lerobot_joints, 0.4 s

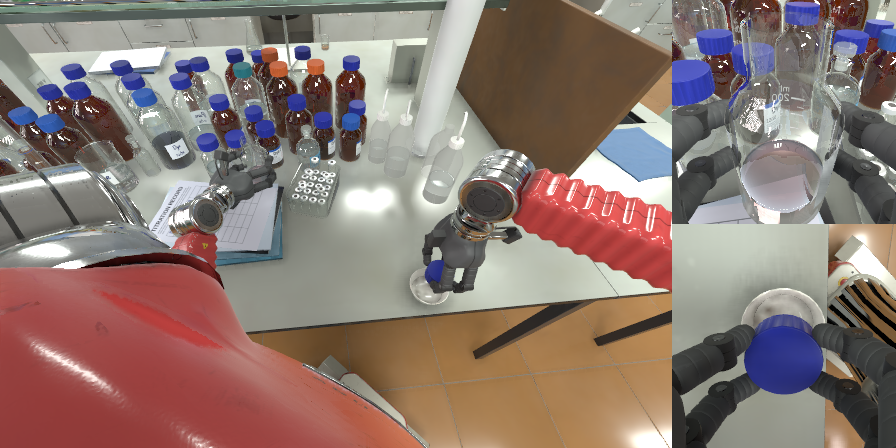R joints 82 10 -95 99 78 -85 -132, 409 50 901, 0 0 -100, -74 -67 0, 36, tips 19 -26 146, 18 26 146, -18 24 146, -18 -25 146. L joints -16 -6 49 127 -137 39 -121, 372 550 928, 89 40 -23, 41 -91 0, 60, tips 19 38 146, 18 -37 146, -18 -38 146, -18 38 146. Torso joints 472. Camera 83 47 1388, 47 39 -80, 64 -77 0
{"right_j1.pos": 81.9, "right_j2.pos": 10.1, "right_j3.pos": -95.2, "right_j4.pos": 99.2, "right_j5.pos": 78.5, "right_j6.pos": -84.7, "right_j7.pos": -132.3, "right_grip.pos": 28, "right_thumb_x.pos": 18.9, "right_thumb_y.pos": -25.7, "right_thumb_z.pos": 146.1, "right_index_x.pos": 18.4, "right_index_y.pos": 26.1, "right_index_z.pos": 146.0, "right_middle_x.pos": -18.4, "right_middle_y.pos": 24.5, "right_middle_z.pos": 145.9, "right_ring_x.pos": -18.4, "right_ring_y.pos": -24.6, "right_ring_z.pos": 145.9, "left_j1.pos": -15.6, "left_j2.pos": -6.0, "left_j3.pos": 48.7, "left_j4.pos": 126.9, "left_j5.pos": -137.1, "left_j6.pos": 38.8, "left_j7.pos": -121.4, "left_grip.pos": 47, "left_thumb_x.pos": 18.6, "left_thumb_y.pos": 38.5, "left_thumb_z.pos": 145.9, "left_index_x.pos": 18.4, "left_index_y.pos": -37.2, "left_index_z.pos": 145.8, "left_middle_x.pos": -18.4, "left_middle_y.pos": -38.4, "left_middle_z.pos": 145.9, "left_ring_x.pos": -18.4, "left_ring_y.pos": 38.1, "left_ring_z.pos": 146.0, "t1.pos": 472.5}

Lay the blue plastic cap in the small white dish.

{"right_j1.pos": 81.9, "right_j2.pos": 10.2, "right_j3.pos": -95.2, "right_j4.pos": 99.3, "right_j5.pos": 78.5, "right_j6.pos": -84.8, "right_j7.pos": -132.3, "right_grip.pos": 16, "right_thumb_x.pos": 17.8, "right_thumb_y.pos": -7.7, "right_thumb_z.pos": 140.1, "right_index_x.pos": 20.4, "right_index_y.pos": 0.0, "right_index_z.pos": 136.0, "right_middle_x.pos": -16.4, "right_middle_y.pos": 1.0, "right_middle_z.pos": 137.3, "right_ring_x.pos": -16.4, "right_ring_y.pos": -1.1, "right_ring_z.pos": 137.4, "left_j1.pos": -5.3, "left_j2.pos": -1.0, "left_j3.pos": 46.5, "left_j4.pos": 115.6, "left_j5.pos": -142.0, "left_j6.pos": 38.2, "left_j7.pos": -121.7, "left_grip.pos": 36, "left_thumb_x.pos": 18.4, "left_thumb_y.pos": 5.3, "left_thumb_z.pos": 135.5, "left_index_x.pos": 18.9, "left_index_y.pos": 9.6, "left_index_z.pos": 127.9, "left_middle_x.pos": -18.4, "left_middle_y.pos": 9.6, "left_middle_z.pos": 126.8, "left_ring_x.pos": -17.4, "left_ring_y.pos": -8.9, "left_ring_z.pos": 128.0, "t1.pos": 472.6}
